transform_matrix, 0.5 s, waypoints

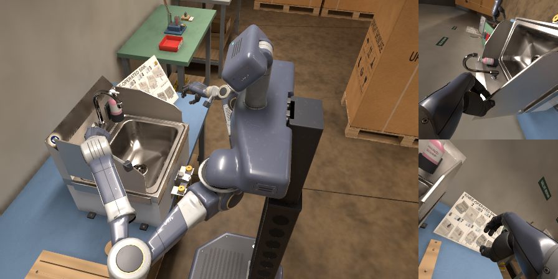R 377 -482 999, 53 -20 -82, 77 -28 57, 30, tips 15 24 124, 24 69 125, 7 69 125, -10 40 66, -21 39 59. L 536 103 1175, 62 -8 -78, -2 99 -12, 0, tips 17 -38 124, 17 -49 125, 7 -45 63, -10 -43 56, -22 -42 51. Base. Camera 14 732 1927, 15 -71 -69, -98 -22 2
right matrix: 0.345 0.772 0.534 0.377 0.939 -0.282 -0.198 -0.482 -0.002 0.570 -0.822 0.999; gripper: 0.030; thumb: 0.015 0.024 0.124; index: 0.024 0.069 0.125; middle: 0.007 0.069 0.125; ring: -0.010 0.040 0.066; little: -0.021 0.039 0.059
left matrix: -0.781 -0.021 0.624 0.536 -0.093 0.992 -0.083 0.103 -0.617 -0.123 -0.777 1.175; gripper: 0.000; thumb: 0.017 -0.038 0.124; index: 0.017 -0.049 0.125; middle: 0.007 -0.045 0.063; ring: -0.010 -0.043 0.056; little: -0.022 -0.042 0.051
base: 0.000 0.000 0.000

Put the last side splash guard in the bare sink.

right matrix: 0.345 0.772 0.534 0.377 0.939 -0.283 -0.197 -0.482 -0.001 0.569 -0.822 0.999; gripper: 0.031; index: 0.024 0.070 0.125; ring: -0.010 0.040 0.065; little: -0.022 0.039 0.059
left matrix: -0.782 -0.012 0.623 0.529 -0.079 0.994 -0.080 0.101 -0.619 -0.111 -0.778 1.172; thumb: 0.026 -0.078 0.100; index: 0.025 -0.016 0.105; ring: -0.011 -0.044 0.055
